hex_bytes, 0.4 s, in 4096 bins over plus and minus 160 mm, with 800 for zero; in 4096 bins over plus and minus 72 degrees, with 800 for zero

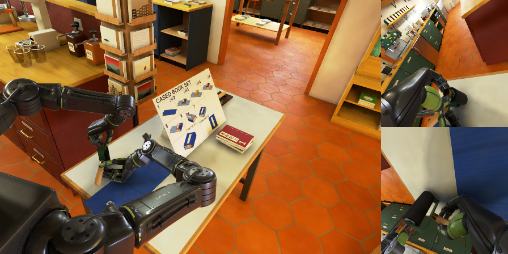R -290 728 654, -99 0 -11, 0 100 1, 14, tips 15 30 124, 24 59 125, 5 60 125, -10 43 56, -22 41 51. L -302 657 722, -5 100 -4, 99 5 -12, 13, tips 16 -34 123, 24 -63 125, 6 -61 125, -10 -43 56, -22 -42 51. Base. Camera 778, 4 61 79, 100 -7 0

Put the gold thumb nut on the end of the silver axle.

800800800800800800FF88008008008008008008008008008008008008008008007FD80384C8107FE7FFFFF800800800800800800800800800800800800800800800800800800
